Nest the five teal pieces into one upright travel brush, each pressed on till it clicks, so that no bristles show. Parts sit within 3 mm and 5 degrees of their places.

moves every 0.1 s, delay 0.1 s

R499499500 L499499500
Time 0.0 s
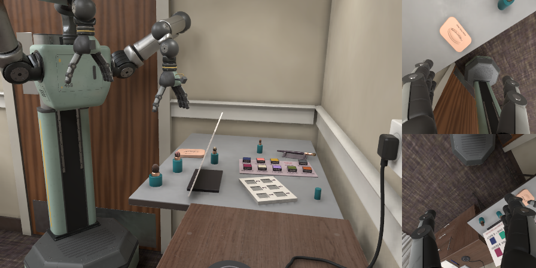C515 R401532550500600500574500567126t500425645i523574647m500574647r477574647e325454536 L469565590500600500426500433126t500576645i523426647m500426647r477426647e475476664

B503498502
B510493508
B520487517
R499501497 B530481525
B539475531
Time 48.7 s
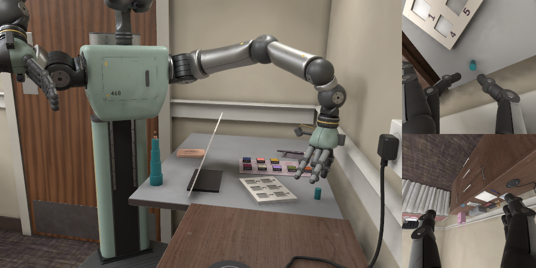C515 R407532419527577442590500543126t500425645i523574647m500574647r477574647e320488488 L591596480496600495570506571030t500525645i523399631m500477646r477398630e557506548

L500503505
L500508506
L500513505
L500517503e503517498
L500519502e502519496
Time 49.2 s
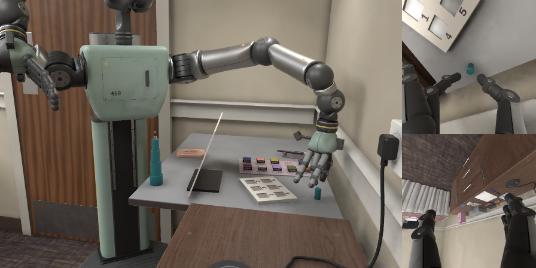C515 R407532420527577442590500543126t500425645i523574647m500574647r477574647e320488488 L591600482496600495570506571030t500525645i523399631m500477646r477398630e558507550

L500517502e501516496
L500512501t500499500i500498498m500501500e499510495
L499507501t500495500m500504500
L499503501
Lm500504500
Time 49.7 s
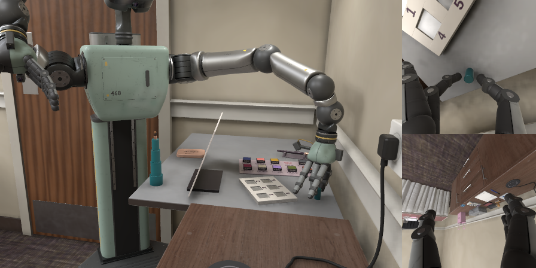C515 R407532419527577442590500543126t500425645i523574647m500574647r477574647e320488488 L591608482495600496570506571026t500523645i523400631m500479646r477398630e559514549

Lt500495500m500504500
L499499501t500496500m500504500
Lt500496500m500504500
Lt500496500m500504500
Lt500494498i500498498m500510497
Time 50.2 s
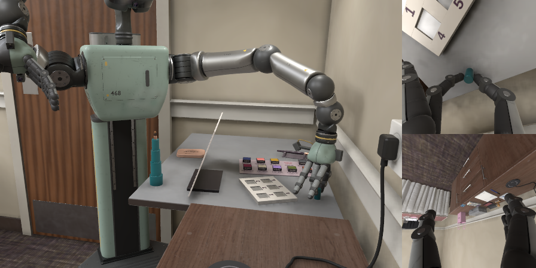C515 R407532419527577442590500543126t500425645i523574647m500574647r477574647e320488488 L591608482495600495570506571016t500518645i523400631m500484647r477398630e559514549

L499498501t500479490i500501500m500531483r500503503
L499489501t500467480i500504503m500547465r500506505
L499477501t500464476i500506505m500549459r500506505
L497464501t500464476i500505504m500549459r500506505
L493455502t500465477i500504503r500506505
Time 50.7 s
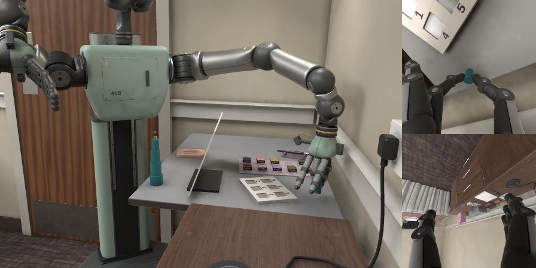C515 R407532419527577442590501543126t500425645i523574647m500574647r477574647e320488488 L591601482496600495570506572011t500514643i523407637m500486645r477403634e559511550

L486451504t500466478r500507505
L478452505i500503502
L470456507e497471514
L464461508r500504503e495468516
L458466509i500501500r500505503e494470517
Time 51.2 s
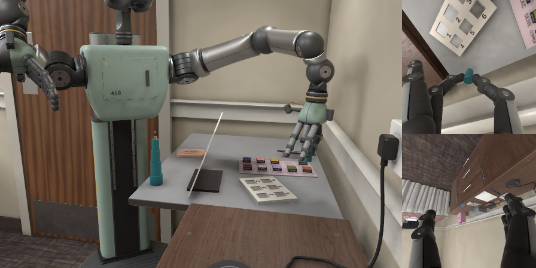C515 R407532419527577442590501543126t500425645i523574647m500574647r477574647e320488488 L581577484496600495570506572010t500514643i523411640m500486645r477411640e559497557

L455471509e494476516
L454474510i500502501r500501500e493477514
L453477510i500505503r500501500e493480512
L451478510i500506503r500502501e492480510
L452478510r500504502e490480508
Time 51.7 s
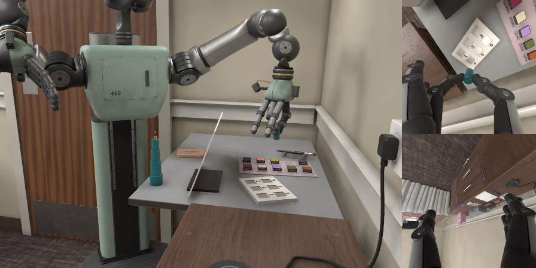C515 R407532419527577442590500543126t500425645i523574647m500574647r477574647e320488488 L556562490496600495569506572010t500514643i523414642m500486645r477415642e556483567

L452478510e490481507
L451478510i500503501r500503501e487479506
L451478510i500504502r500503501e486480504
L452478510e488485502
L451478510r500503501e489487500
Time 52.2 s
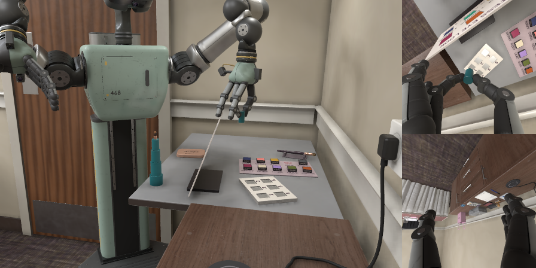C515 R407533419527577442590500543126t500425645i523574647m500574647r477574647e320488488 L529551495496600495569506572010t500514643i523421644m500486645r477420644e550472572

L453479510e488487498
L452478510e483482500
L452478510e479479501
L452478511e480482500
L451478511e482486497
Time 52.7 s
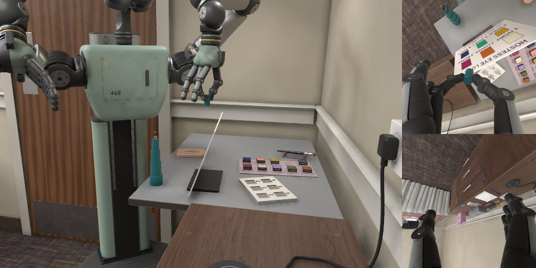C515 R407532419527577442590500543126t500425645i523574647m500574647r477574647e320488488 L503539500496600495569506572010t500514643i523422645m500486645r477423645e542463573

L452481510e483488494
L451484510
L450494511500500500500
L452506511
L460523508
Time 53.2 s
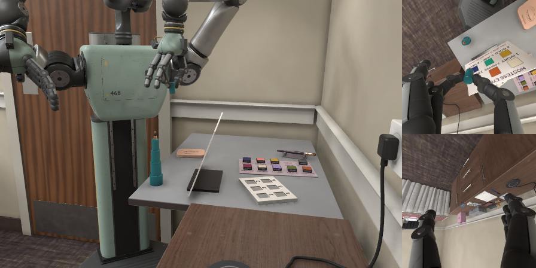C515 R407532419527577442590500543126t500425645i523574647m500574647r477574647e320488488 L476533506496600496569506572010t500514643i523422645m500486645r477423645e532456570

L470537506
L481546505
L490546503499501501500
L496538502
L499528502
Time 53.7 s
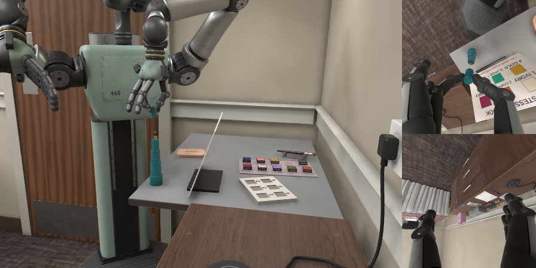C515 R407533419527577442590500543126t500425645i523574647m500574647r477574647e320488488 L463554509496600496570506571010t500514643i523422645m500486645r477423645e530462554

L500514502
L500504502
hold
hold
hold
L501499501
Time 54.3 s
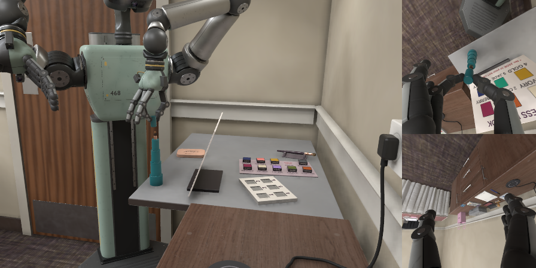C515 R407532419527577442590500543126t500425645i523574647m500574647r477574647e320488488 L463559509495600495570507571010t500514643i523422645m500486645r477423645e530465550

L502499501
hold
L502499502
hold
hold
hold
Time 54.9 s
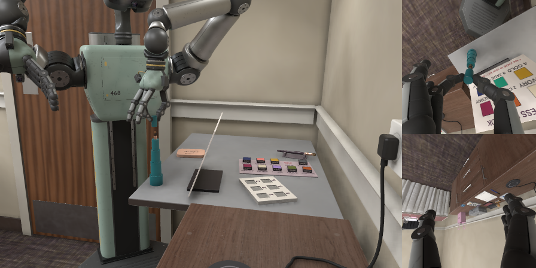C515 R407532419527577442590500543126t500425645i523574647m500574647r477574647e320488488 L463559509495600495570507571010t500514643i523422645m500486645r477423645e531465550

L501504501
L502509501499500501500
L502514501
L502517501e499505492
L501515501e497504492
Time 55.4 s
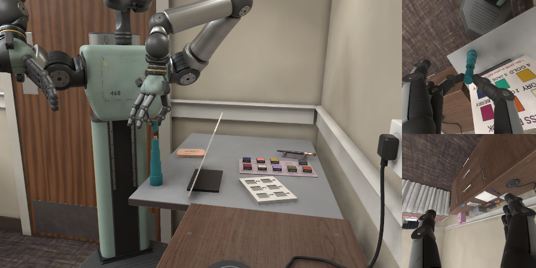C515 R407532419527577442590500543126t500425645i523574647m500574647r477574647e320488488 L464564509494600495570508571010t500514643i523422645m500486645r477423645e532467549

L500512502
L500509502
L501507501
L501507501
L501508502
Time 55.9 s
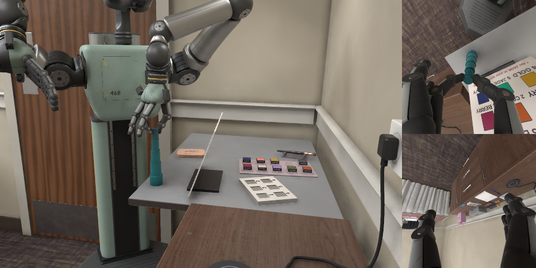C515 R407532419527577442590500543126t500425645i523574647m500574647r477574647e320488488 L464570509494600494570508571010t500514643i523422645m500486645r477423645e532469545

L501511503
L502513503
L502513502
L501512502
L501511502
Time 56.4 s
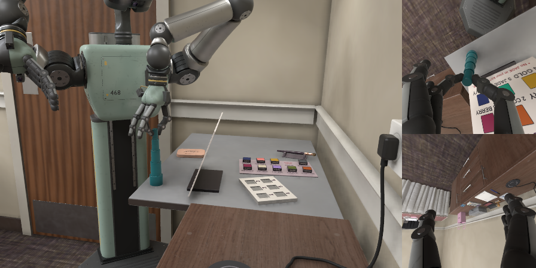C515 R407532420527577442590500543126t500425645i523574647m500574647r477574647e320488488 L464571509494600494570509571010t500512642i523422645m500485645r477423645e532470545

hold
hold
L501506501
L500501501
L500497501
L500494501
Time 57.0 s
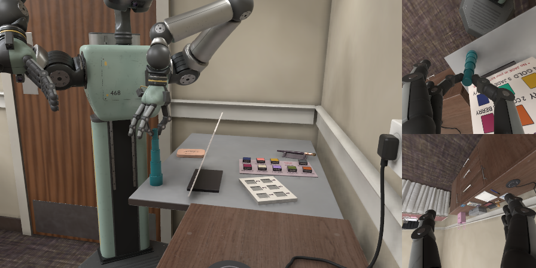C515 R407533419527577442590500543126t500425645i523574647m500574647r477574647e320488488 L464571509494600494570509571010t500512642i523422645m500485646r477423645e532470545

L500491501
L500490501
hold
hold
L500499501
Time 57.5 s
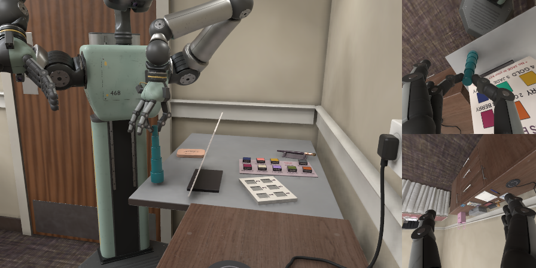C515 R407532419527577442590500543126t500425645i523574647m500574647r477574647e320488488 L464568509494600494570508571010t500513642i523422645m500485646r477423645e532469546

hold
hold
hold
hold
hold
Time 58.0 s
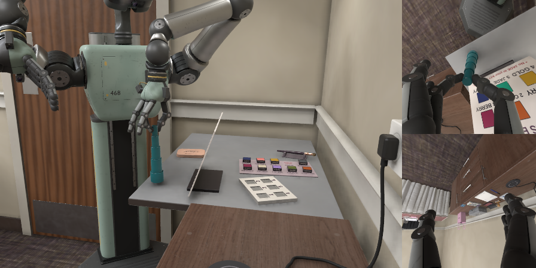C515 R407532419527577442590500543126t500425645i523574647m500574647r477574647e320488488 L464568509494600494570508571010t500513642i523422645m500485646r477423645e532469546

L500503501
L500506501
L501506502
L501504502t500474485m500542472e498500499
L501503501t500491496m500517493
